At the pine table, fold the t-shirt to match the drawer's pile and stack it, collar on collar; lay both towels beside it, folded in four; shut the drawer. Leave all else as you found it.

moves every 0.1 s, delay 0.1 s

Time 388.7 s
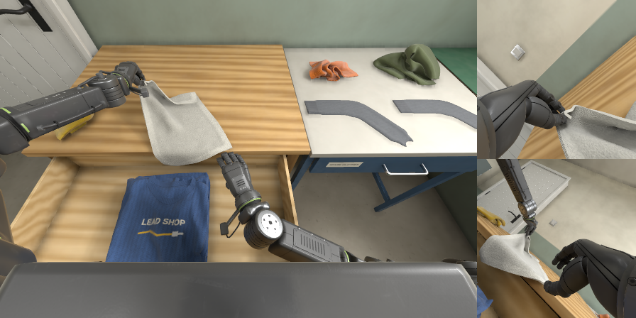C558 R491615315467562571474421556032t513517604i518562605m504562605r489562602l477563592e581623242 L415602395496582557506557418002t513471606i518456606m503456606r489461603l477460592e390561284 E500557

R515480552493501496500 L499492500500502500500
R514482552494501497500 L499491500
R514488553496503498500 L499491499501502500500
R513494555499506499500e494489531 L499492499501502500500
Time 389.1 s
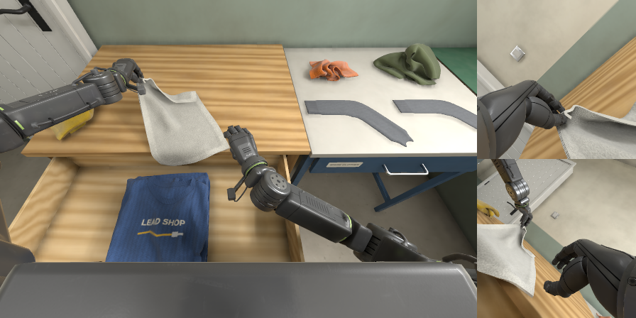C558 R496609332470568566472427562032t513517604i518562605m504561605r489562602l477563592e583618259 L414600395497582557504557418002t513471606i518456606m503456606r489461603l477460592e390559283 E500557

R513500556501508500500e488494522 L499492500500502500500
R512504556503509501500e483498518 L499492500500502500500
R512506556503510501500e480499517 L499492500500502500500
R511507556504510502500 L499493500500502500500
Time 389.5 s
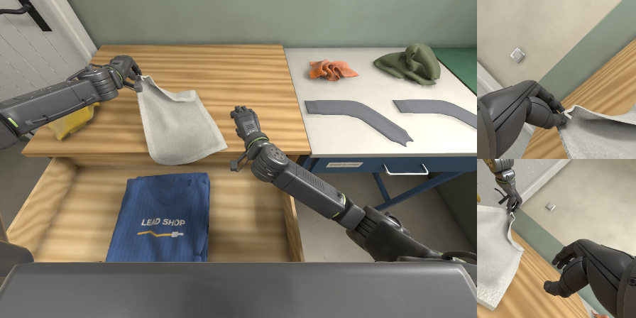C558 R500609351476568569477427564032t513517604i518562605m504562605r489562602l477563592e581615268 L414598396498582557502557418002t513471606i518456606m503456606r489461603l477460592e389558283 E500557

R511508557504510502500 L499492500500502500500
R510508554504510501500 L500492500500502500500
R508506538 L500492500500502500500
L500493499500502500500
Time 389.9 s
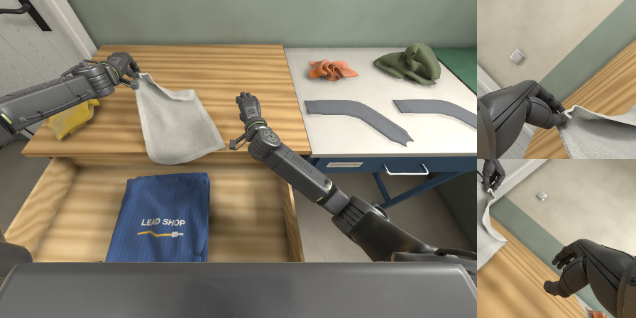C558 R504611369483565574485424563032t513517604i518562605m504562605r489562602l477563592e573614274 L413596396499582557501557418002t513471606i518456606m503456606r489461603l477460592e389557282 E500557

L500494499
R501500500
hold
hold
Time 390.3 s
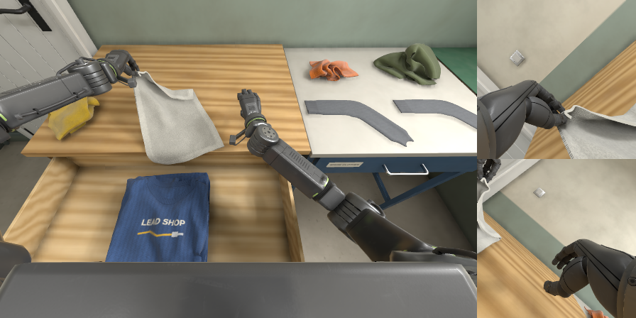C558 R504612373484564575486424563032t513517604i518562605m504561605r489562602l477563592e571613276 L413594396500582557500557418002t513471606i518456606m503456606r489461603l477460592e388555282 E500557

hold
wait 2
L502499498 B500501500
L503499498 B500503500
L505499498 B500504500
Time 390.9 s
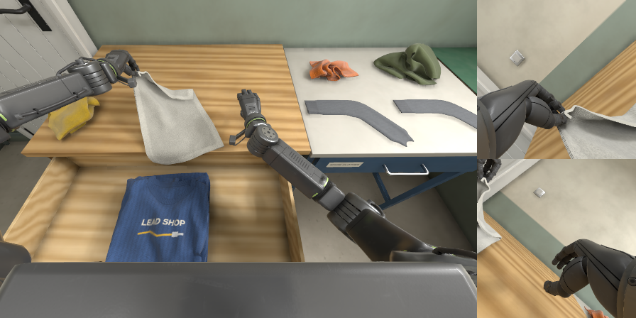C558 R504612373484564575486424563032t513517604i518562605m504561605r489562602l477563592e571614275 L413594396500582557500557418002t513471606i518456606m503456606r489461603l477460592e388555282 E500557

L506499499 B501504500
L508499499 B501505500
L510499499 B501507500
L510499498 B500508500
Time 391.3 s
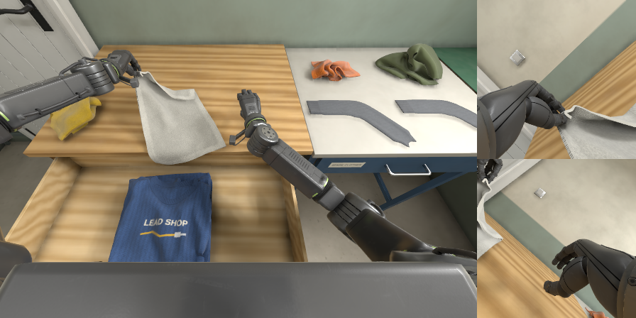C558 R504612373484564575486424563032t513517604i518562605m504561605r489562602l477563592e571614275 L415594396500582557500557418002t513471606i518456606m503456606r489461603l477460592e389556282 E500557

L511499497 B501509500
L513498497 B501510500
L515499498 B501511499
L516499498 B501512499
